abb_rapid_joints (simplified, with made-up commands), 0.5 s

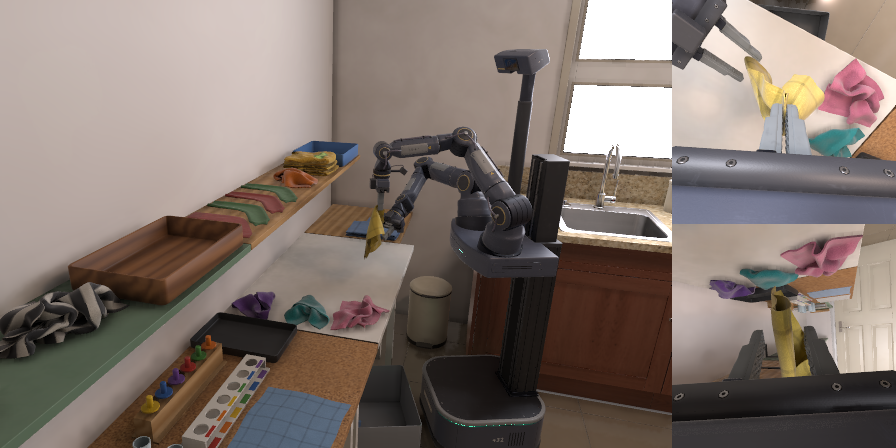R joints 64 72 57 123 12 -10 -112, 477 -101 942, 59 70 -41, -77 64 0, 40. L joints -68 70 -78 74 48 84 -1, 493 -32 1092, 0 0 -100, 0 100 0, 3. Torso joints 591. Base. Camera 808 1821 1670, -7 -94 -33, -100 7 1
T_ROB_R: MoveAbsJ [64.5,72.0,57.3,123.4,11.7,-10.4,-112.1], v10, fine, tool0;
T_ROB_R: g_MoveTo 40.2;
T_ROB_L: MoveAbsJ [-67.7,70.3,-78.0,74.1,47.6,83.6,-1.3], v10, fine, tool0;
T_ROB_L: g_MoveTo 3.4;
Set_torso [591.5];
Set_base [0.0,0.0,0.0];

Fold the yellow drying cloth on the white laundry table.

T_ROB_R: MoveAbsJ [63.2,73.3,56.9,122.6,11.5,-11.1,-111.8], v20, fine, tool0;
T_ROB_R: g_MoveTo 27.2;
T_ROB_L: g_MoveTo 5.4;
Set_base [0.0,0.2,0.0];
